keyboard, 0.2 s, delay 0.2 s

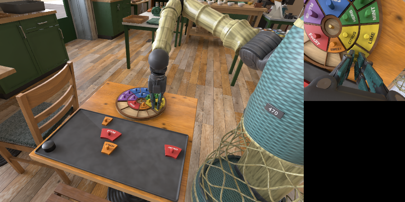R 36 491 622, 0 100 0, 99 0 -10, 12. Base. Camera 1299, 2 61 80, 100 -3 0

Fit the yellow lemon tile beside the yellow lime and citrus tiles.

> f4 x12
